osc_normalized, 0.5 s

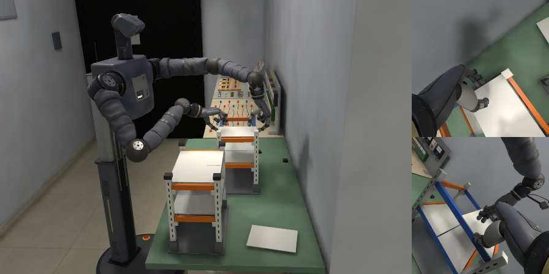R 494 61 310, 39 25 -89, 58 68 45, 34, tips 12 26 123, 24 74 125, 6 74 125, -10 40 66, -21 39 60. L 662 97 311, -44 -17 -88, -85 -25 47, 36, tips 15 -19 124, 24 -71 125, 6 -71 125, -10 -40 66, -21 -39 60. Base. Camera 1076 -1516 903, -36 86 -36, 93 37 -4

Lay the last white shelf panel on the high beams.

[-0.004, -0.002, 0.013, 0.000, 0.000, 0.000, 0.17, 0.015, -0.030, 0.002, 0.000, 0.000, 0.000, 0.000, 0.000, 0.000, 0.000, 0.000, 0.000, 0.000, 0.000, 0.000, 0.003, -0.002, 0.011, 0.000, 0.000, 0.000, 0.16, 0.000, 0.000, 0.000, 0.000, -0.017, 0.001, 0.001, -0.014, 0.000, 0.000, 0.000, 0.000, 0.000, 0.000, 0.000, 0.000, 0.000, 0.000]
